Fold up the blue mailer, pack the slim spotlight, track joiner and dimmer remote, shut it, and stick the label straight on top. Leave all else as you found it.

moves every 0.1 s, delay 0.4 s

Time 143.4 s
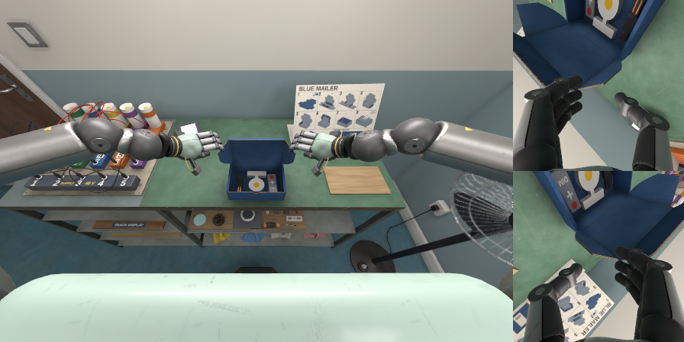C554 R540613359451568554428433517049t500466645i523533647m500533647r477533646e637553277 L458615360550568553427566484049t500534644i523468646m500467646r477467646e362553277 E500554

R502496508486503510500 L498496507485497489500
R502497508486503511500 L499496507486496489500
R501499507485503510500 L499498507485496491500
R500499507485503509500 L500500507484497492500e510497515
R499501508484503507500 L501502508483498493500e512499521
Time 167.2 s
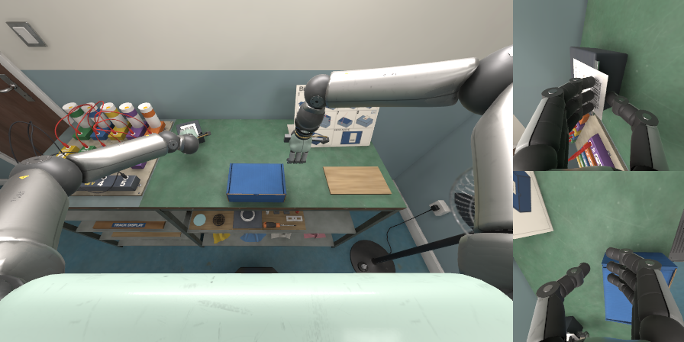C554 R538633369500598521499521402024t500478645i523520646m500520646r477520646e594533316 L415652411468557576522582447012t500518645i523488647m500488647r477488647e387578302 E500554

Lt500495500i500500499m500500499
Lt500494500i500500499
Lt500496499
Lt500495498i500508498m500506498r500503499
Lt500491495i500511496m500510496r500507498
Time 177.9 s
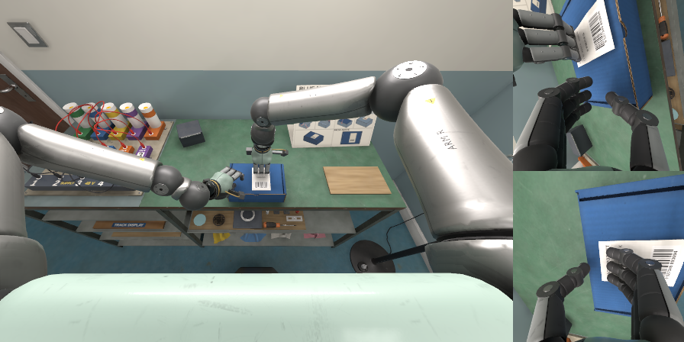C554 R505646366500598521499521402024t500478645i523521647m500520647r477520647e566543326 L476645343533571563467571437021t500520645i523482646m500482647r477483646e384551305 E500554

hold
Ri500506502r500504501 Lt500503501
Lt500504501
R502506498 L501502500t500505502
R502505498m500506501 L501503500e499506499
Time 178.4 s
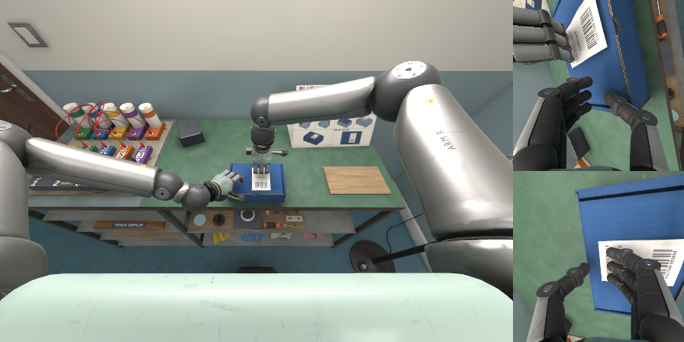C554 R504646366500598521499521402025t500478645i523520647m500521647r477520647e565543326 L476647343533571563467571437017t500517644i523482646m500482647r477483646e383555304 E500554

R502504492 L501504500t500506502e498508498
R502504483 Lt500507502e499506499
R502504475r500505501 L501503501t500509503
R502504473 L501502501500500500500t500510503
R502504473m500504501 Lt500511504
R502504472 Lt500511504
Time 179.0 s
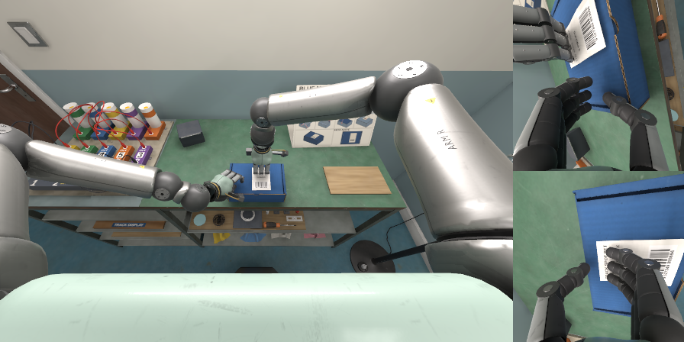C554 R505646362500598521499521402026t500478645i523520647m500522647r477520647e566542326 L476648342533571563467571437016t500515643i523482646m500482647r477483646e382557303 E500554

R502503472 Lt500512504
R502503473i500507501m500503501 Lt500512504
R498503484i500506501m500502501r500503500e498499500 Lt500513504
R493502501m500501501r500502500 Lt500513504
R491502516m500501501 Lt500514504
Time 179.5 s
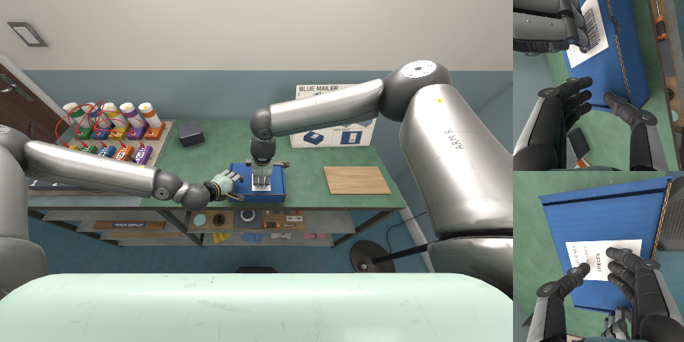C554 R504646350500598521499521402027t500478645i523520647m500523647r477521647e569542326 L476647343533571563467571437017t500517644i523482646m500482647r477483646e382557303 E500554

R494503527i500503501m500500501r500499500
R500503532m500499501r500498500 L501505500
R502504533i500499500m500498500r500497499 Lt500515503
R503504533i500497500m500498500r500498500 Lt500515504
R503504533i500497500m500498500 Lt500516504
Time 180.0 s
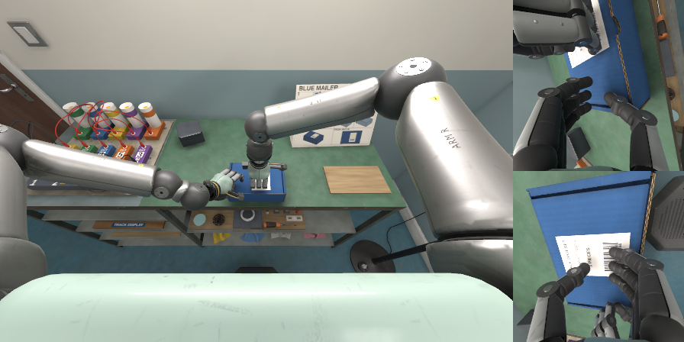C554 R501646354501598520499520402027t500478645i523526647m500523647r477523647e565542326 L476646343533570563467571438018t500518644i523482646m500482647r477483646e382556304 E500554

R508505528i500496500m500498500r500499500
R518505519
R521505503i500497501m500499500 Lt500517504
R516504486
R509504473e513497499 Lt500518504
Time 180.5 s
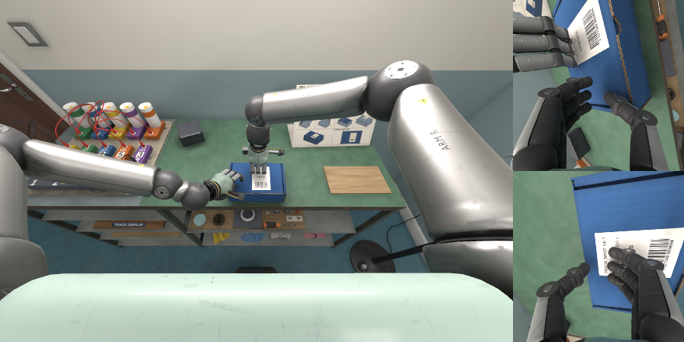C554 R502645368501598520499520402025t500478645i523523646m500520647r477520647e562543327 L476646343533570563468571438018t500518644i523482646m500482647r477483646e382556304 E500554

R504503467m500504501r500503501
R502502466i500505501
R502502466i500505501m500505501r500504501
R502502467i500506502m500505502
R501501467i500506502
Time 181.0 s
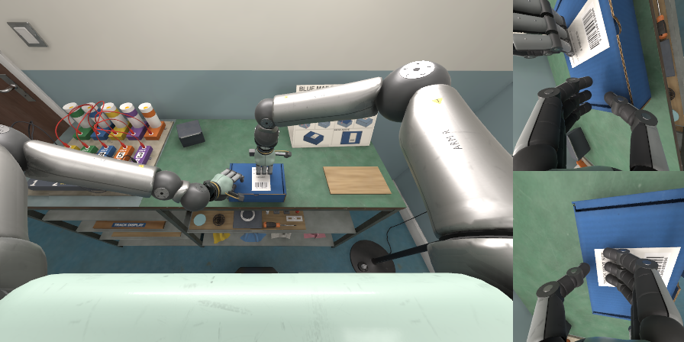C554 R507647359500598521499521402021t500478645i523516646m500517646r477518646e569543326 L476648343533570563467571438019t500518644i523482646m500482647r477483646e382557303 E500554

R506493477t500496500i500510501m500509501r500508501 L497497500497499501500t500521503i500497500m500497499r500496500e504489504
R515478493t500493501i500514501m500513501r500510501e516483495 L489483501493498503500t500525502i500493500m500494499r500493500e504470504
R525469507t500493500i500509499m500508499r500507500 L479472504490496505500t500528500i500490500m500491500r500490500e499463500
R536472514t500495500i500503499m500503499r500503499 L467470507489494507500t500515499e494464492
R543480517i500499499m500499499 L458475509488493507500t500496498
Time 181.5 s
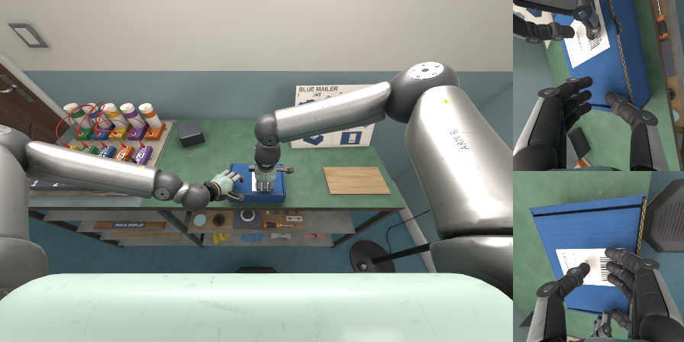C554 R508646345500598521499521402027t500477645i523522647m500522647r477522647e572542325 L476646343533572562468570436022t500521645i523482647m500481647r477482646e383555304 E500554

R546483519i500498500 L456477511487493507500t500488499
R547484520 L462481510489495506500t500487499
R546485518 L479490505494497503500
R538488514r500500501
R521494506 L500499499
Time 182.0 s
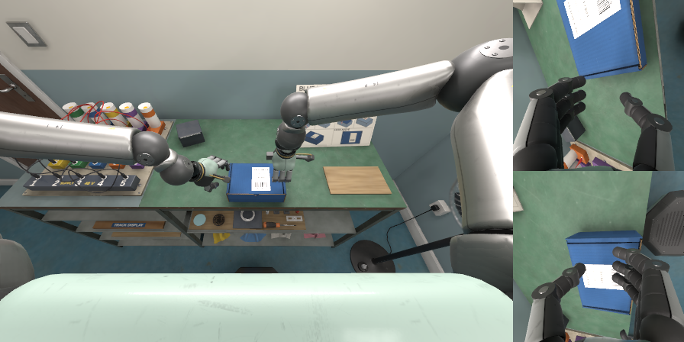C554 R527633353500598521499521402040t500471645i523529647m500529646r477528646e591532318 L458633347520586548468552421047t500538645i523472647m500473647r477472646e377537297 E500554

hold
R499499499
hold
hold
hold
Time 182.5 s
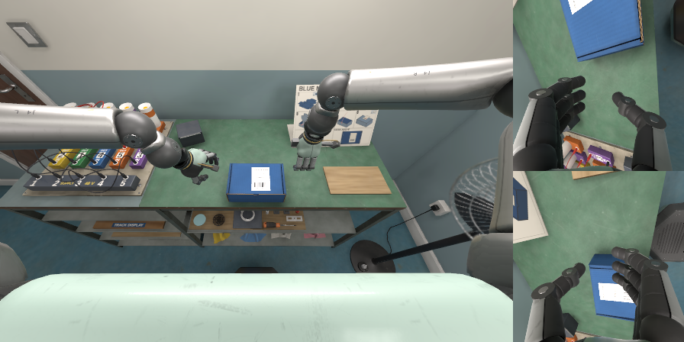C554 R542628359500598520499520402040t500471645i523528647m500528646r477528647e602531311 L452631348517588543469547417040t500530645i523472647m500473647r477472646e375535295 E500554

hold
hold
hold
hold
hold
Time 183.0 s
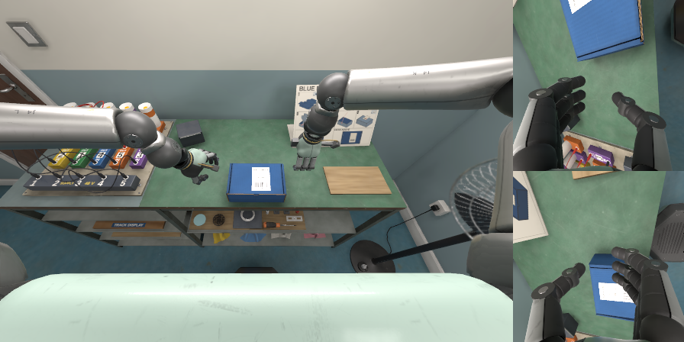C554 R542628359500598521499521402040t500471645i523528647m500528646r477528647e602531311 L452631348517588544469547417040t500530645i523472647m500473647r477472646e376535295 E500554

hold
hold
hold
hold
hold
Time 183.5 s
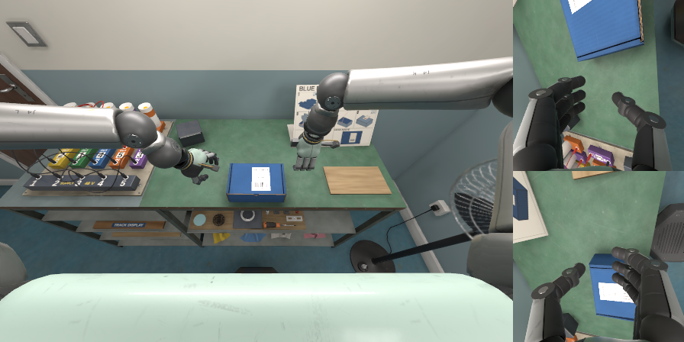C554 R542628359500598521499521402040t500471645i523528647m500528646r477528647e602531311 L452631348517588544469547417040t500530645i523472647m500473647r477472646e376535295 E500554

hold
hold
hold
hold
hold
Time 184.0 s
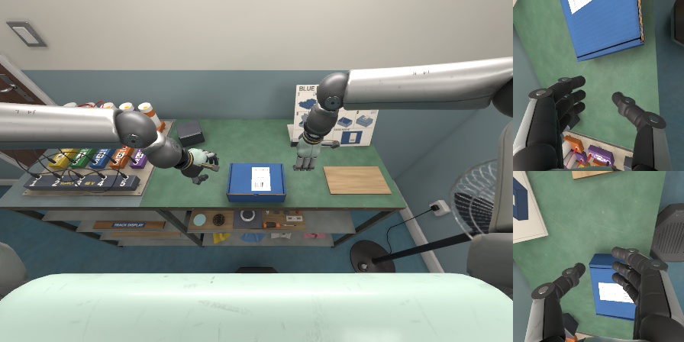C554 R542628359500598521499521402040t500471645i523528647m500528646r477528647e602531311 L452631348517588544469547417040t500530645i523472647m500473647r477472646e376535295 E500554

done
